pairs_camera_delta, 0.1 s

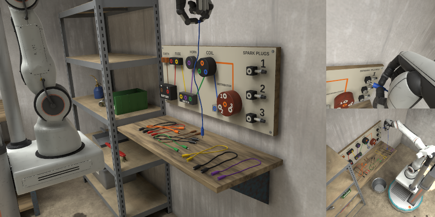R 143 -331 1144, 34 80 49, 94 -24 -25, 0, tips 25 53 155, 26 78 157, 9 64 89, -15 61 79, -31 59 72. Base. Camera 1315, -7 -96 -26

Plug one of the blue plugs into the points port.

position x=+0 y=+0 z=+0 thumb thumb_x=+3 thumb_y=+25 thumb_z=-14 index index_x=+5 index_y=-24 index_z=-16 middle middle_x=+0 middle_y=+0 middle_z=+0 ring ring_x=+0 ring_y=+1 ring_z=+0 little little_x=+1 little_y=+0 little_z=+0 | base forward=+0 left=+0 turn_left=+0.0
